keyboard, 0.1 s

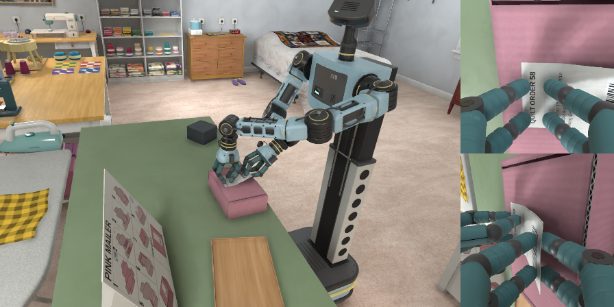R 93 693 1092, -74 61 -29, 57 79 22, 0, tips 19 -8 131, 19 7 131, -19 8 131, -19 -8 131. L 11 705 1062, -3 100 -1, 93 3 36, 12, tips 19 13 131, 19 -14 131, -19 -14 131, -19 13 131. Base. Camera 1655, 2 49 87, 100 -4 0

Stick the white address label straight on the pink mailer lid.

R> r1 z21 thumb 0 -5 0 index 0 8 0 middle 0 6 0 ring 0 -6 0 L> z2 ring 0 1 0
